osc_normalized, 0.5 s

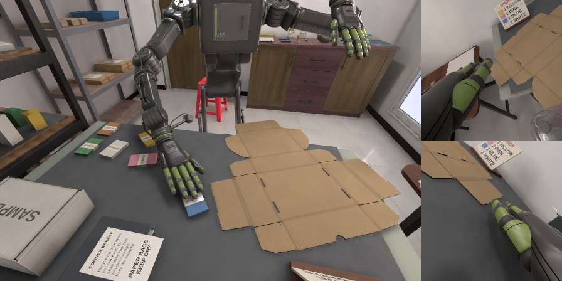R 692 -221 -18, 28 13 -95, 85 43 31, 30, tips 55 104 74, 27 145 95, 4 153 102, -18 145 97, -40 123 85. L 433 292 278, 0 0 -100, -100 0 0, 30, tips 56 -104 74, 27 -143 97, 4 -153 102, -18 -145 97, -39 -122 87. Base. Camera 1080 -167 437, -79 6 -61, 8 100 -1

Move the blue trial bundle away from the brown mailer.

[-0.001, 0.002, -0.063, 0.000, 0.000, 0.000, 0.37, 0.000, 0.000, 0.000, 0.000, -0.006, 0.005, 0.000, 0.000, 0.000, 0.000, 0.000, 0.000, 0.000, 0.000, 0.000, 0.000, 0.000, 0.000, 0.000, 0.000, 0.000, 0.38, 0.000, 0.000, 0.000, 0.000, 0.000, 0.000, 0.000, 0.000, 0.000, 0.000, 0.000, 0.000, 0.000, 0.000, 0.000, 0.000, 0.000, 0.000]
